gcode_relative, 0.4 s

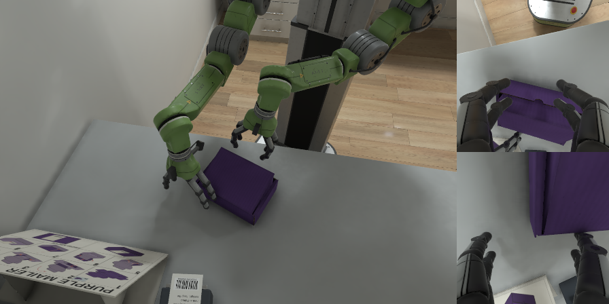R 660 -105 854, 17 14 -98, -2 99 14, 126, tips 19 -75 146, 18 76 146, -18 75 146, -18 -75 146. L 449 -13 898, 15 -15 -98, -14 98 -17, 75, tips 18 46 147, 18 -45 147, -18 -44 147, -18 45 147. Base. Camera 929 237 1643, -47 -33 -82, -53 84 -3

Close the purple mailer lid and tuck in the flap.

T2 G91 G1 X10.3 Y-4.5 Z28.0 A7.4 B-1.2 C-5.8 S62.4
T2 M100 (thumb) 0.0 -6.4 0.0
T2 M100 (index) 0.0 6.6 0.0
T2 M100 (middle) 0.0 6.9 0.0
T2 M100 (ring) 0.0 -6.4 0.0
